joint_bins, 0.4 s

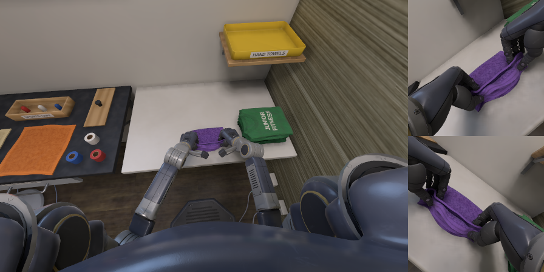R joints 6 -11 -4 98 25 -42 -23, 446 -135 827, 18 19 -97, 96 20 21, 7, tips 19 29 125, 22 52 126, 3 51 126, -12 46 121, -27 49 109. L joints 12 -5 -39 92 -10 -39 21, 445 -3 828, 17 -20 -97, -95 21 -21, 6, tips 18 -30 124, 22 -50 126, 2 -52 126, -12 -46 120, -28 -49 109. Torso joints 666. Base. Head -6 60. Camera 97 -7 1511, 50 -5 -87, -11 -99 0

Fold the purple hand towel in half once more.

129 132 127 131 119 112 139 90 123 78 149 131 173 140 127 163 135 127 156 130 127 152 128 127 133 127 131 136 110 126 86 123 178 149 130 84 140 127 96 134 127 100 131 128 103 128 128 128 128 128 128 128
